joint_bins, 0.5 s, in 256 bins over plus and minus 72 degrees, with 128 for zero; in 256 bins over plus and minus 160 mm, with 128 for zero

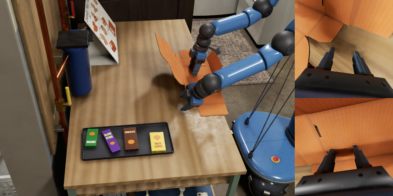R joints -18 21 66 -4 -76 19, 575 -64 797, 20 0 -98, 0 100 0, 51. L joints 10 37 35 36 -62 -20, 682 206 818, 32 -48 -82, 1 87 -50, 52. Torso joints 734. Base. Camera 992 1335 1822, -10 -76 -65, -99 12 1

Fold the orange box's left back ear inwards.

128 128 127 128 128 128 140 125 101 176 119 107 144 140 128 128 128 128
